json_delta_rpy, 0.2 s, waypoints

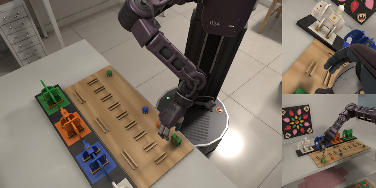R 546 -93 879, 10 8 -99, 82 -58 4, 37, tips 13 15 104, 20 64 106, 5 64 105, -9 34 55, -18 33 50. Base. Camera 909 -85 1536, -59 -19 -79, -29 96 -1

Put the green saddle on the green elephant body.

{"arm": {"position": {"x": -11.6, "y": 19.6, "z": -16.6}, "rotation": {"roll": 0.0, "pitch": 0.1, "yaw": 0.5}, "grip": 0.46, "thumb": {"thumb_x": 0.2, "thumb_y": -0.5, "thumb_z": -0.1}, "index": {"index_x": -0.4, "index_y": 0.3, "index_z": -0.2}, "ring": {"ring_x": 0.0, "ring_y": 0.0, "ring_z": -0.5}, "little": {"little_x": 0.2, "little_y": 0.0, "little_z": 0.1}}}
